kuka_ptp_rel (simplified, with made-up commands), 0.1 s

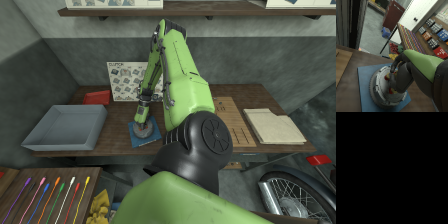R joints -62 123 98 38 41, 354 -341 97, -1 1 -100, -3 100 1, 0, tips 15 35 107, 21 54 109, 7 44 70, -10 41 62. Torso joints 795. Base. Head -66 52. Camera 80 -68 693, 25 -56 -79, -91 -41 0

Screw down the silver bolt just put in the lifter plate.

SET_thumb({thumb_x 1.4, thumb_y 0.1, thumb_z 0.0})
